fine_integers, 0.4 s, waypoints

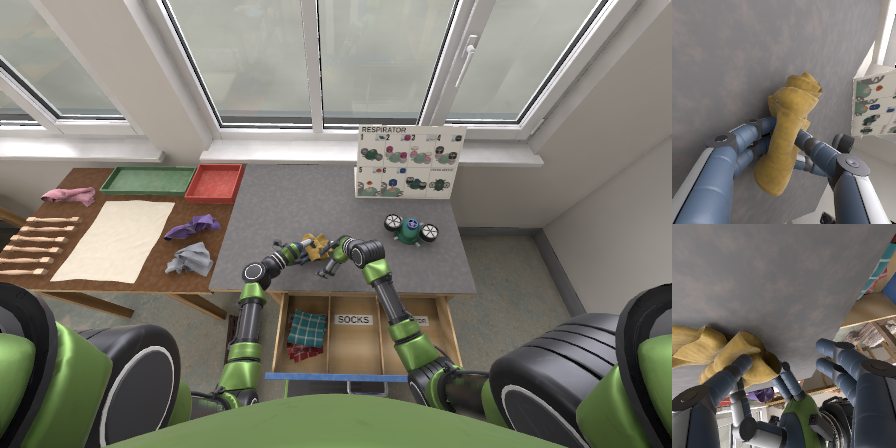R 450 51 801, -9 65 -76, -99 4 14, 70, tips 0 -44 146, 12 43 147, -12 43 147. L 507 94 790, 51 -51 -69, 49 -49 72, 14, tips 0 16 145, 12 -14 148, -12 -16 146. Base. Head 0 57. Camera 102 1 1601, 54 0 -84, 0 -100 0
44969,5121,80110,-17662,19393,7984,6960,0,-4411,14609,1151,4264,14693,-1151,4255,14657,50708,9445,78992,21923,9037,3827,1356,0,1558,14548,1151,-1386,14761,-1151,-1629,14571,0,0,0,17,9992

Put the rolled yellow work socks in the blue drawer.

44620,3988,81192,-17678,19353,7973,6949,0,-4403,14615,1152,4291,14694,-1152,4261,14654,50711,9443,78968,21928,9019,3837,13,0,-216,13764,1151,206,14107,-1151,-528,14174,12,5,0,17,9988
